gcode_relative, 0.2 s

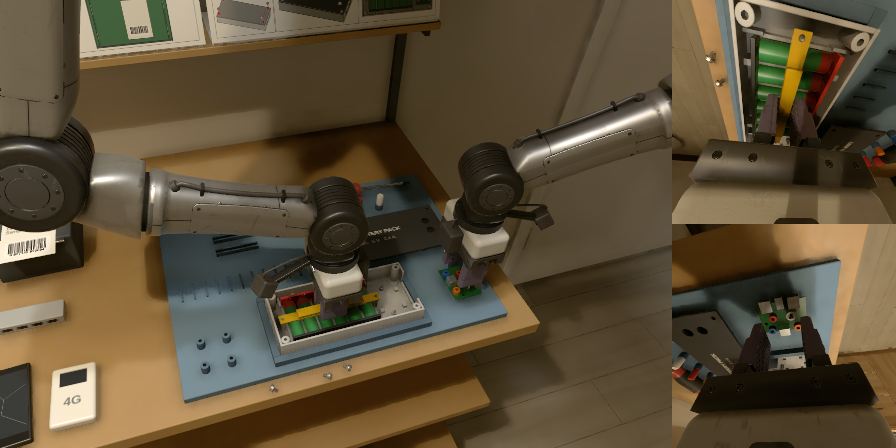R -35 -175 60, 0 0 -100, -100 -1 0, 40. L -36 38 48, 0 0 -100, 100 1 0, 18. Base. Camera -503 213 688, 67 -25 -69, -31 -95 4

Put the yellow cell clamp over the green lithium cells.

T2 G91 G1 X0.0 Y0.0 Z0.0 A0.0 B0.0 C0.0 S24.2
